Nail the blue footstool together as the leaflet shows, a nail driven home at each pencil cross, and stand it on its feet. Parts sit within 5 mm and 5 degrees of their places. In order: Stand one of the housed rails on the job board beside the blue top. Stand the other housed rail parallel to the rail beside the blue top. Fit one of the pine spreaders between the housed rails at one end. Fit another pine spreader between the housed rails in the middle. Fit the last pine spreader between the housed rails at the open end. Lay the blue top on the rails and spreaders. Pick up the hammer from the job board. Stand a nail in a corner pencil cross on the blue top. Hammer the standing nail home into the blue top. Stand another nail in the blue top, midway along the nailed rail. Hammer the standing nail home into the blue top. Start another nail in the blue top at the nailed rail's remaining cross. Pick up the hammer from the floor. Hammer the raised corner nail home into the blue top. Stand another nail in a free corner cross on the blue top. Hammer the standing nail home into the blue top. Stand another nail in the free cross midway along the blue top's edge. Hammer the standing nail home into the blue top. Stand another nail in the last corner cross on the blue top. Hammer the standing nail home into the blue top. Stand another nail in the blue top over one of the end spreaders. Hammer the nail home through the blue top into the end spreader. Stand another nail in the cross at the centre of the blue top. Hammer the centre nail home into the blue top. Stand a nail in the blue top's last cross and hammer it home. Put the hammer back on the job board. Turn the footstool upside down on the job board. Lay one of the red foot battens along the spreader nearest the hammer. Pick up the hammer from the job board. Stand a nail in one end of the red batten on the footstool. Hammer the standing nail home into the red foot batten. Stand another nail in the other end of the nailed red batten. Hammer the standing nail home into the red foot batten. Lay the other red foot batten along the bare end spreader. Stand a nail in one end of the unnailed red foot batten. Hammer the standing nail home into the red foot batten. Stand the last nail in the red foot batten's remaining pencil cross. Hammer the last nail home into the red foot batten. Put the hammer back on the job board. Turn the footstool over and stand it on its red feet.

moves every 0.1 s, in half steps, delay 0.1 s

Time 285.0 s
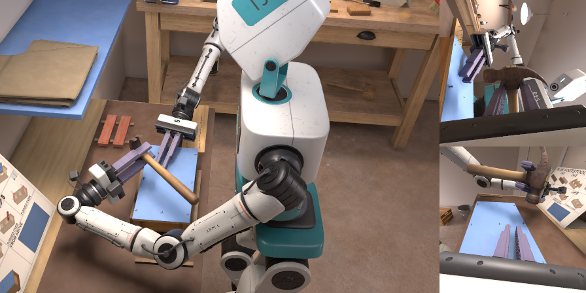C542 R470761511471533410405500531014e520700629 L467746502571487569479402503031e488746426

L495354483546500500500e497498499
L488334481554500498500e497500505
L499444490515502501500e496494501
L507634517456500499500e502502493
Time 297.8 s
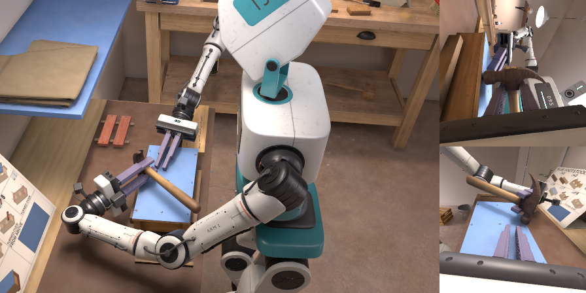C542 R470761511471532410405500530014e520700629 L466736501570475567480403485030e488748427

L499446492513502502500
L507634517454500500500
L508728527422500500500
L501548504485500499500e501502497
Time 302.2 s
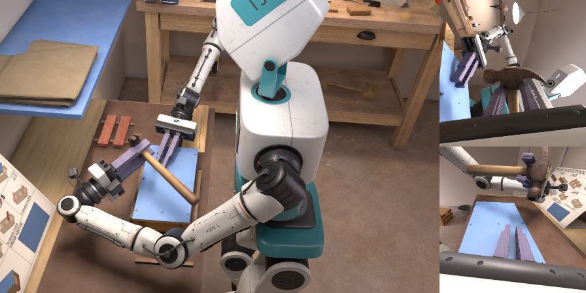C542 R471761511471533410405500531014e520700629 L466728500571471564481404479031e488747428

L510728526424500499500
L503546503487500498500e503502495
L493360483542500506500e497494490
L487376485528502521500
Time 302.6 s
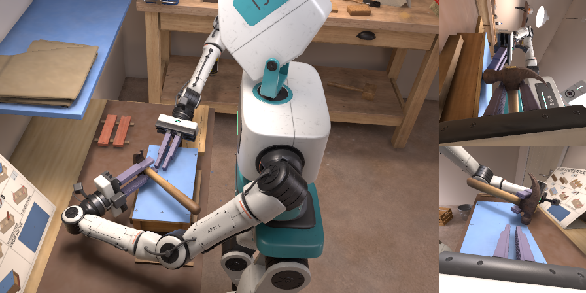C542 R470761511471533410405500530014e520700629 L466737501571477567481403486030e488747427

L496494495475500539500
L497544499467498529500
hold
hold
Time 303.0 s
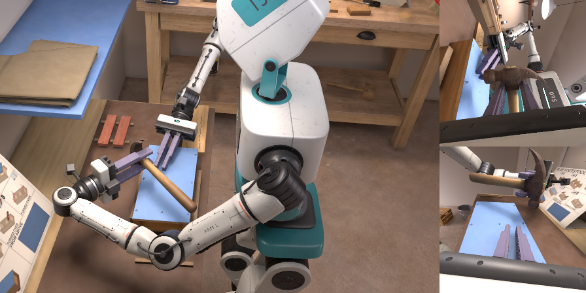C542 R470761511471533410405500531014e520700629 L466737500573500568500400500031e485742423

L501496502
hold
L500498500
L502476499512500486500
L501434496532502461500
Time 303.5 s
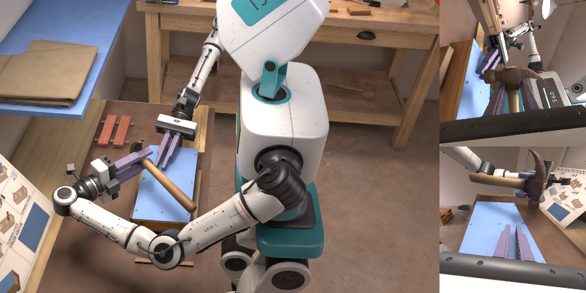C542 R470761511471533410405500531014e520700629 L466737500573498568499400499031e485743424

L500430494535504457500
L499462496
L504568511479500494500
L512718532429500500500e504502492
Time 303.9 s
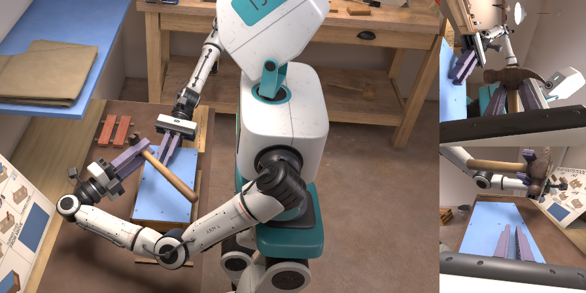C542 R470761511471533410405500531014e520700629 L466727499571472565478404483031e488747427

L510664518447500498500e504502492
L493408485530500501500e501498496
L489338478550500499500e500502500
L490370480542500501500
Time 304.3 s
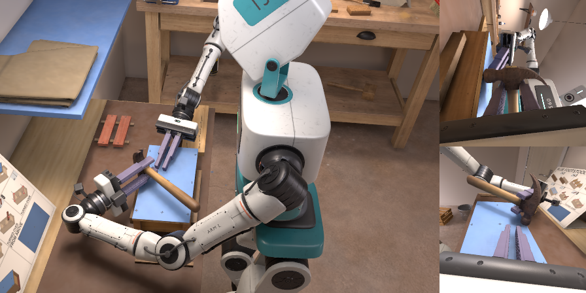C542 R470761511471533410405500530014e520700629 L466735501570477567477403491030e488747427

L505540503487500500500
L511714528430500497500
L508660518449500497500
L494406489530500501500e499496496
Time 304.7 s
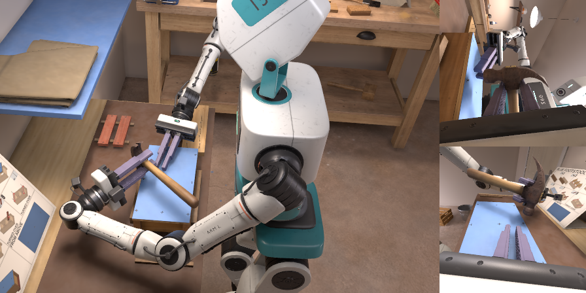C542 R471761511471533410405500531014e520700629 L467748502571487569477403506036e488747427

L491336478556500499500e499500498
L490368480542500501500e493492504
L504540505485500500500e501498496
L509712529429500500500e503502495
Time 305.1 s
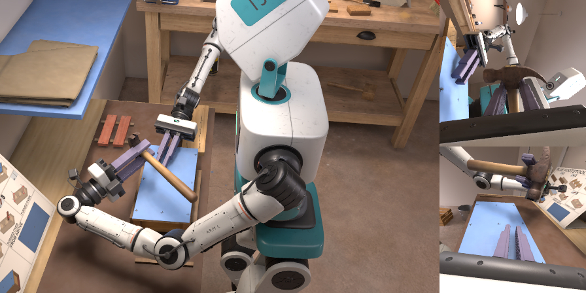C542 R471761511471533410405500531014e520700629 L466728500571472565478404483030e488747427

L507658517447500498500e503504497
L496406487529500499500e501500497
L491336478556500499500e503504501
L490368482542500501500
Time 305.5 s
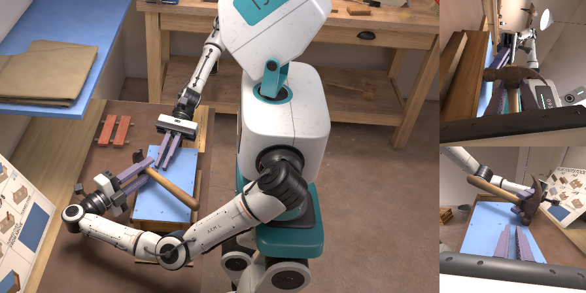C542 R470761511471532410405500530014e520700629 L467736501570477567477403491030e488747427

L504538505485500500500
L509712529430500499500
L507658517451500497500
L496406487531500499500e500498494
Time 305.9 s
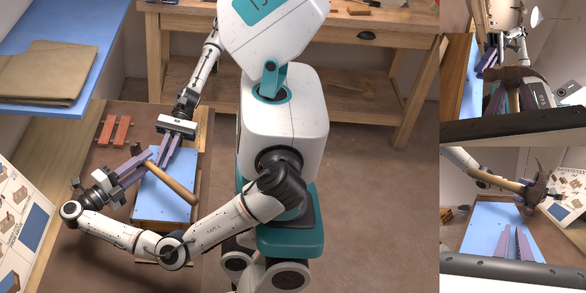C542 R471761511471533410405500531014e520700629 L467749503571488569477403506036e488747427

L491336478556500497500e499500496
L490366480542500501500
L503538503485500500500
L509712529429498500500
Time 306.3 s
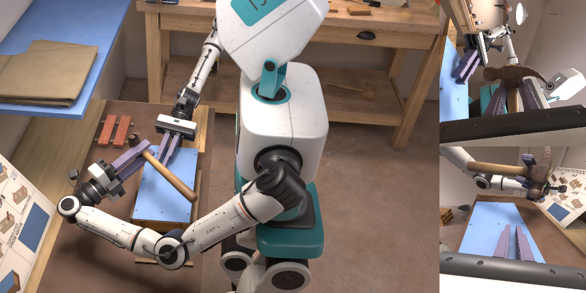C542 R471761511471533410405500531014e521700629 L466728500571472565478404483030e488747427

L508658518448500500500
L496404487532500500500e497496499
L489336478552500498500e497496499
L490368480542502501500e492492507
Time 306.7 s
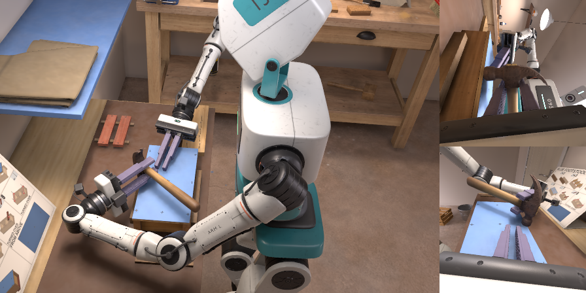C542 R470761511471533410405500530014e520700629 L467736501570477568477403491030e488747427

L504538505489502499500e499500498
L510712530432498498500e505506496
L507658517449498497500
L496404487530500501500
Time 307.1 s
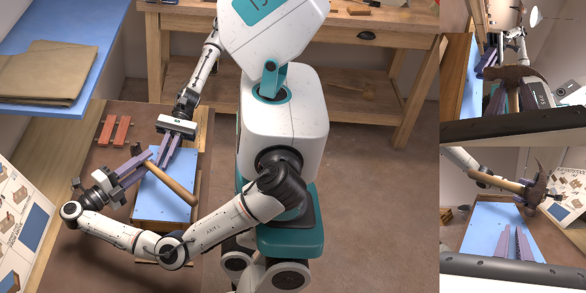C542 R471761511471533410405500531014e520700629 L467748502570485569476403504034e488747427

L491336478552500500500
L490368480542502501500
L503538503487502500500e499496496
L509710529430498497500e501502491
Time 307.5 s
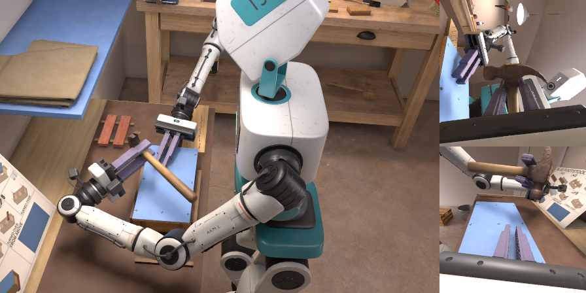C542 R471761511471533410405500531014e520700629 L466728500571473565478404484030e488747427

L507660517449498497500
L496406487534500500500
L491334478556500497500
L490366480542502501500e493492504
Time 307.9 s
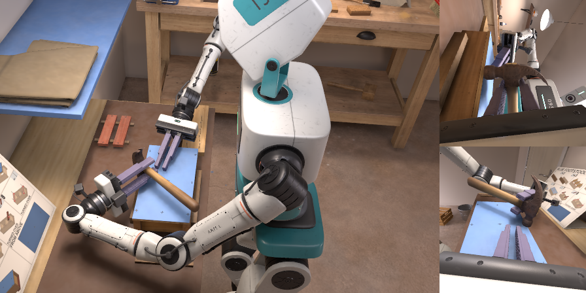C542 R470761511471533410405500530014e520700629 L467736501570477568477403491030e489748427

L505538503487502500500e498496492
L509712529430500499500e505500494
L508660518449498499500
L496404487532500500500
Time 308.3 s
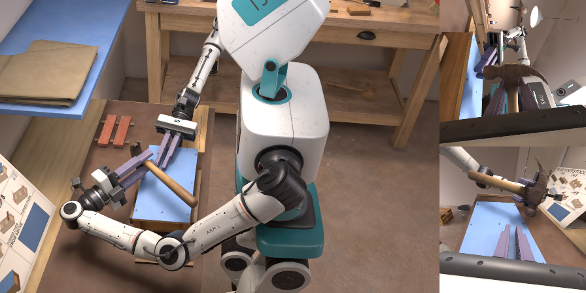C542 R470760511471533410405500531014e520700629 L467749503571488570477403506034e488747427

L490334476556500497500
L490366480544500501500
L505538503487502500500e498498494
L511712528430500497500e501500491
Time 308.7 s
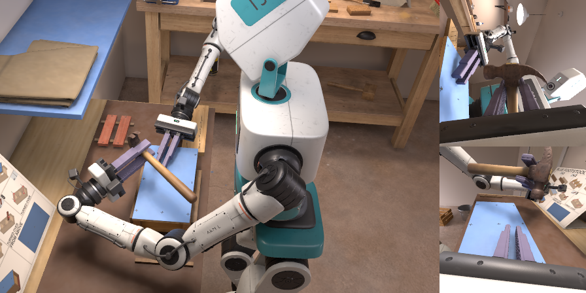C542 R471761511471533410405500531014e520700629 L467728500571473565478404484030e488747427

L505658517449500497500
L494404487532500500500
L489358478543500511500
L491430484510502539500
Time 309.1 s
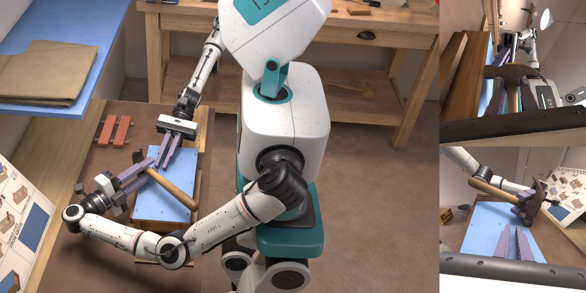C542 R470761511471533410405500530014e520700629 L467736501570479568478403492029e488747426

L499526496479500540500
L497530499486498521500
hold
hold
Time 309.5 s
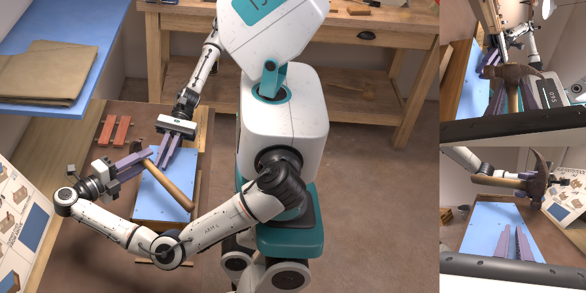C542 R470761511471533410405500530014e520700629 L466738500573500568500400501030e486743424

hold
hold
L499420503536500533500e489482497
L499348503571500566500e477468505
